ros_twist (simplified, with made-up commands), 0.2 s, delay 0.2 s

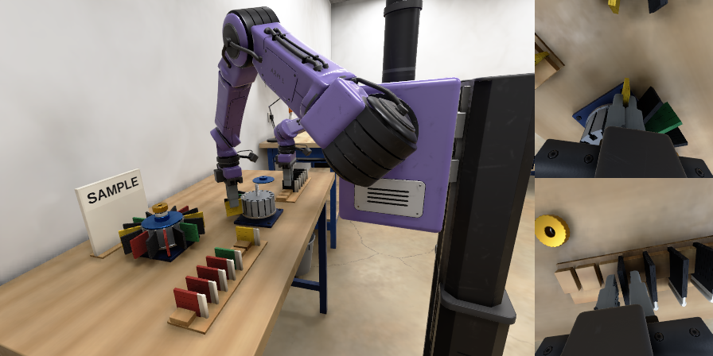R 451 -306 899, 0 0 -100, 14 -99 0, 19. L 499 9 925, 0 0 -100, 80 -61 0, 5. Base. Camera 13 627 1231, 48 -83 -29, -88 -48 -7

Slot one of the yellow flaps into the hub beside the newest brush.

right_twist: {linear: {x: -0.001, y: 0.003, z: -0.002}, angular: {x: 0.00, y: 0.00, z: 0.00}}
right_gripper: {position: 0.000}
left_twist: {linear: {x: 0.003, y: -0.003, z: 0.002}, angular: {x: 0.00, y: 0.00, z: 0.00}}
left_gripper: {position: 0.019}
cmd_vel: {linear: {x: 0.000, y: 0.000}, angular: {z: 0.00}}
